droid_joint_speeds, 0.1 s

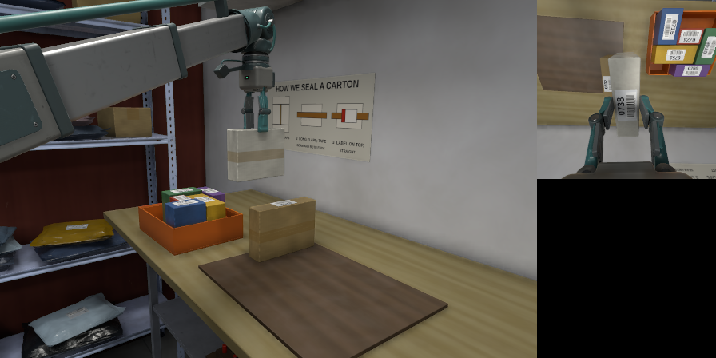R joints -26 109 200 202 0 -109 23, 787 354 1165, 0 0 -100, -4 100 0, 42. Torso joints 629. Base. Camera 283 -345 1203, 60 77 -19, 79 -61 1

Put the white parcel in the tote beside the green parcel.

[-0.27, -0.04, 0.033, 0.033, -0.01, 0.03, 0.31, 0.61, 0.000, 0.000, 0.000, 0.00]
